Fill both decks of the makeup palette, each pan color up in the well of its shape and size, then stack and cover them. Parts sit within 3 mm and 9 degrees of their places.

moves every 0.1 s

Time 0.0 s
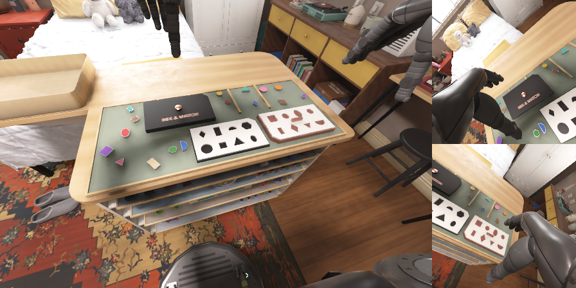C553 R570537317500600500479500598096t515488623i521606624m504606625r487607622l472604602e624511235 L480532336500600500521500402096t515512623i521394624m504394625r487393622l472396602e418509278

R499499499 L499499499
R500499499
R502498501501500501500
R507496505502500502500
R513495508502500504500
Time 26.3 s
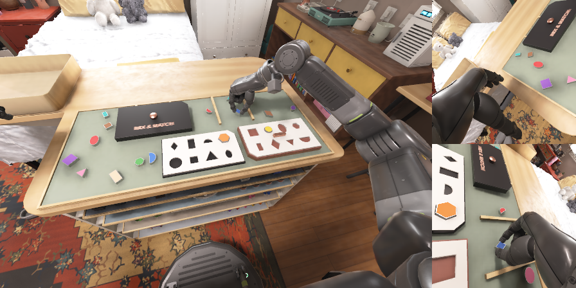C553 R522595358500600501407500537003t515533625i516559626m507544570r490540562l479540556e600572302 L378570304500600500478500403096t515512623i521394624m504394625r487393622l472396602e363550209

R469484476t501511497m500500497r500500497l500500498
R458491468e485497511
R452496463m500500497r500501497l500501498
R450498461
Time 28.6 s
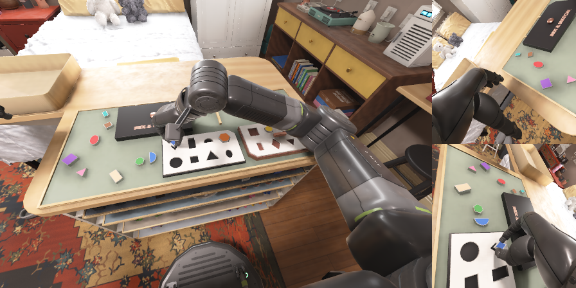C553 R472595321500600501408499539004t516533625i516559626m507545563r490543556l478542551e568574315 L378569304500600500478500403096t515512623i521394624m504394625r487393622l472396602e364550210

R501505500500503501500
R502503500
hold
R501500499
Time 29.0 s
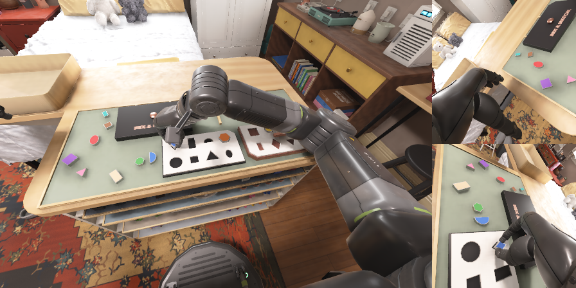C553 R472596321499600501409499541004t516533625i516559626m507545563r490543556l478542551e569575315 L378569304500600500478500403096t515512623i521394624m504394625r487393622l472396602e364550210

hold
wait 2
Rt501505499i500494498
R501500499t500501500i500499500
Rt500499500i500501500
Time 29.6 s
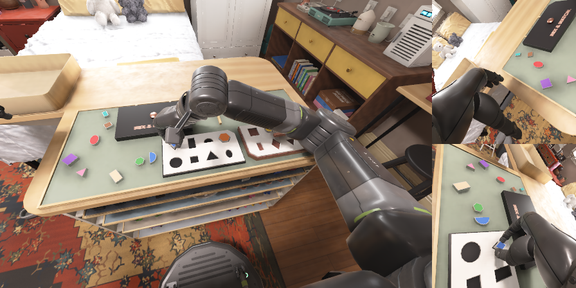C553 R472596321499600501409499541005t516532625i516560627m507545563r490543556l478542551e569575315 L378569304500600500478500403096t515512623i521394624m504394625r487393622l472396602e364550210

Rt500499500i500502500
Rt500498500i500502500
R501499500500501500500t500497500i500503500
R499492498500502500500t500493499i499507499m500500502r500500503l500498503
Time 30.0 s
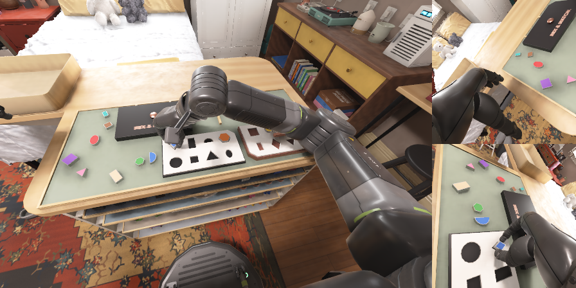C553 R472596321499600501409499542009t515530625i516563626m507545563r490543556l478542551e569575315 L378569304500600500478500403096t515512623i521394624m504394625r487393622l472396602e364550210

R496484496500505500500m500497504r500499504l500499503
R487483490500512500500t500498499i499503499m500499507r500498507l501498506
R477489484500521500500t500502500i500499500m500500504l501499503
R469494479500527500500i500498500m500500503r500501503l500500502
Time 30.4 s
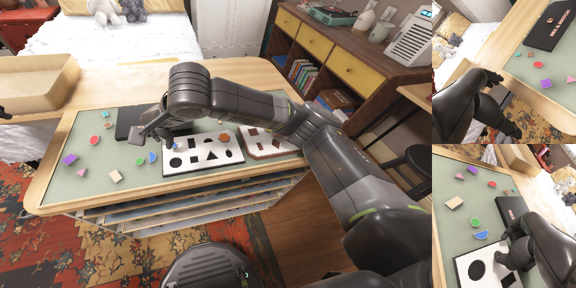C553 R465591317500600501420499560013t515527624i515567626m507543570r490541563l479540556e560572317 L378569304500600500478500403096t515512623i521394624m504394625r487393622l472396602e364550210

R466497477500530500500m500500502r500500502l500500502e444482502
R468499478500529500500r500500502e447471500
R474501482500525500500m499500502e456468498
R482506488500517500500m499500502r500499501l500500501e470475497
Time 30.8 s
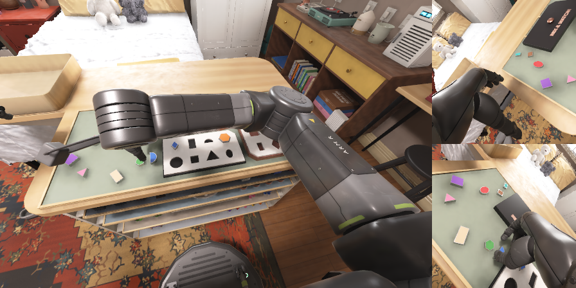C553 R452592309500600500449500586012t516528625i515566626m506543572r490541565l478540558e539562317 L379570304500600500478500403096t515512623i521394624m504394625r487393622l472396602e364550210

R491510493500510501500m500500502r500499501e484484498
R497507497m500501502e494492499
R500502499500501500500l501499501
hold
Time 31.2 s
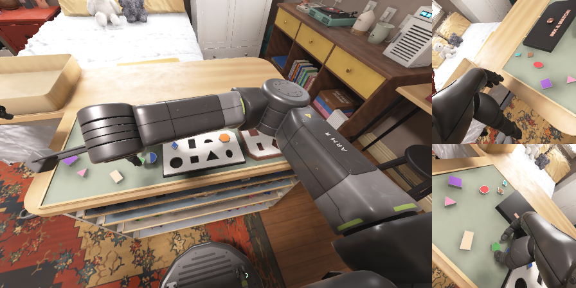C553 R450594308500600501454499589012t516528625i515566626m506543574r490540566l479539559e535558316 L379569304500600500478500403096t515512623i521394624m504394625r487393622l472396602e364550210

R501499499
hold
R501501499t500495500i500504500
R501503499
R501505499i500504500
